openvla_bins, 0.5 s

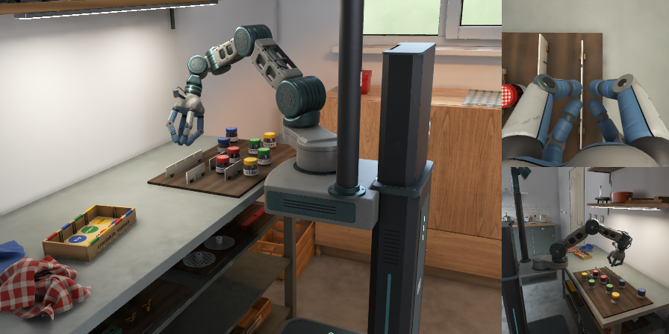R -234 -93 1801, -19 97 -15, -35 7 93, 21, tips 0 -20 158, 20 0 158, 0 20 158, -20 0 158. Base. Camera 592, -3 -95 -32

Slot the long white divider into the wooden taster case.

133 162 134 128 129 129 32 128 130 128 125 128 128 128 126 128 130 128 128 128 128 128
